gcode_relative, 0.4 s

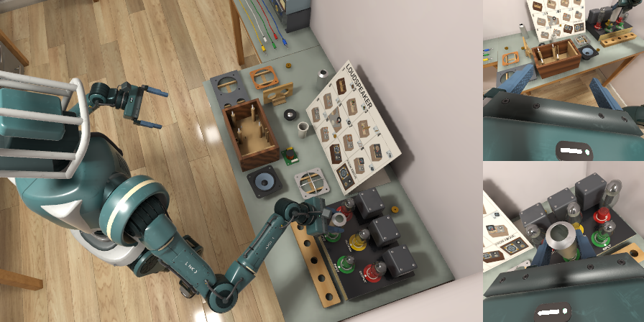R 410 -631 196, 45 -65 -61, -82 -58 1, 45. L 385 71 304, 48 -74 -48, -88 -43 -21, 110. Base. Camera 8 -662 1351, 32 32 -89, 58 -81 -9

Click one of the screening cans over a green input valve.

T1 G91 G1 X0.3 Y0.5 Z-39.1 A0.0 B0.0 C0.0 S22.8
